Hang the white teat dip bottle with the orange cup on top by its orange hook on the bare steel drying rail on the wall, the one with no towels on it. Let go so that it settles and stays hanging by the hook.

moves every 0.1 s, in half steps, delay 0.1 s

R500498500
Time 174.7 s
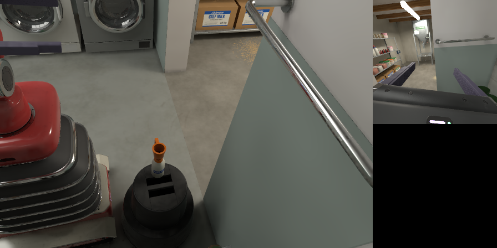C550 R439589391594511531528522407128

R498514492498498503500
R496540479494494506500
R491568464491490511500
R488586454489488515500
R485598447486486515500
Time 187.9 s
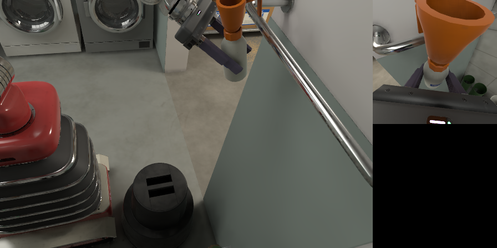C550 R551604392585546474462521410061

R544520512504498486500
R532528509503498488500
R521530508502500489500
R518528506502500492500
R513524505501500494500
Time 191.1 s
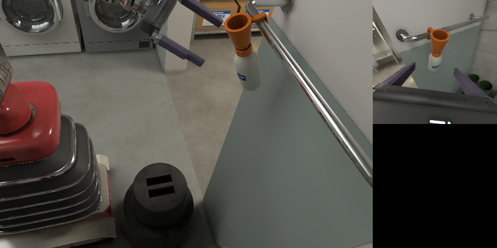C550 R528601404591535476466529411128

hold
R500498500
hold
hold
hold
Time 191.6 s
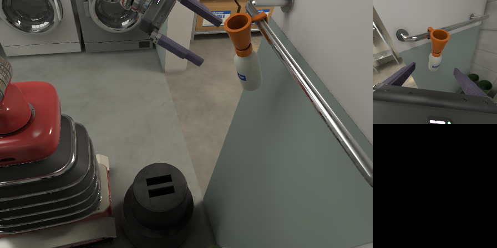C550 R528601404591535476465529411128

hold
hold
hold
hold
hold
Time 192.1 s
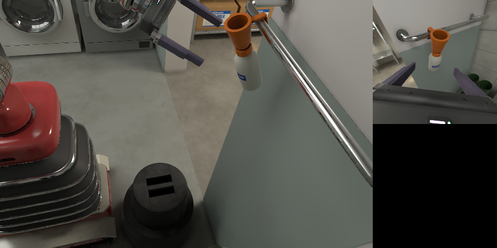C550 R528601404591535476465529411128

done
